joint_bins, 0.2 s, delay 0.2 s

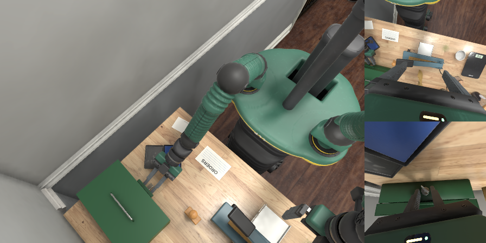R joints -11 42 -10 117 3 -35 -3, 660 -191 45, 84 -4 -55, -4 99 -14, 32. L joints 7 18 0 57 0 105 -7, 476 249 397, 0 0 -100, 0 100 0, 110. Torso joints 756. Base. Camera 700 28 1086, -30 -28 -91, -70 72 0

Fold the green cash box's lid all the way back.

127 125 128 133 130 118 129 74 128 128 128 128 128 128 128 255 128 128 128 128
